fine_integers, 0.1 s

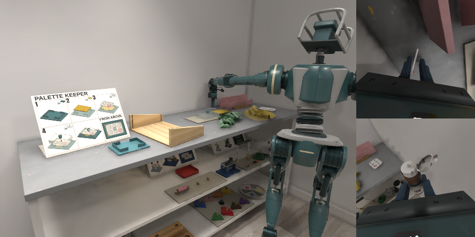R 454 -194 184, 72 50 -48, 57 -82 2, 30. L 367 725 24, 3 1 -100, -86 -50 -4, 20. Base. Camera -1435 57 447, 84 47 -27, 49 -87 0
45351,-19375,18404,-23623,-7568,-14006,3040,36719,72521,2355,-26983,15549,-378,2029,0,0,0

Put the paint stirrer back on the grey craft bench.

45341,-19401,18427,-23618,-7565,-14011,2930,36644,72248,6355,-26985,15549,-366,2029,-9,-6,-2
